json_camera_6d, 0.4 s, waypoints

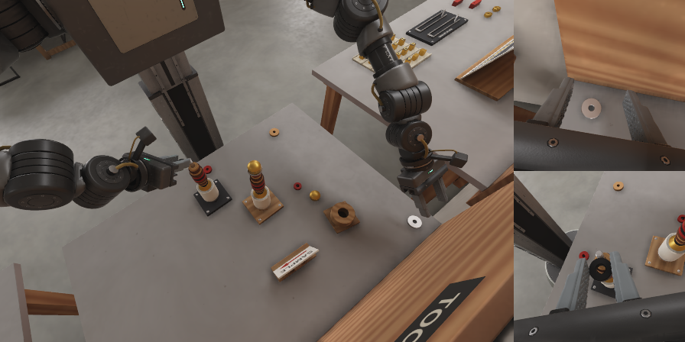R -193 -24 608, 37 -21 90, 90 30 -30, 26. L 457 87 633, 49 83 27, -81 54 -22, 59. Base. Camera 756, -11 -51 -85
{"right": {"position": [-0.193, -0.024, 0.608], "rotation": [0.212, -0.930, -0.301, 0.903, 0.304, -0.303], "gripper": 0.026}, "left": {"position": [0.457, 0.087, 0.633], "rotation": [0.329, 0.108, -0.938, -0.809, 0.544, -0.221], "gripper": 0.059}, "base": [0.000, 0.000, 0.000]}

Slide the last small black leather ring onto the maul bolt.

{"right": {"position": [-0.190, -0.030, 0.612], "rotation": [0.212, -0.930, -0.301, 0.903, 0.304, -0.302], "gripper": 0.000}, "left": {"position": [0.456, 0.087, 0.633], "rotation": [0.334, 0.105, -0.937, -0.804, 0.550, -0.226], "gripper": 0.059}, "base": [0.000, 0.000, 0.000]}
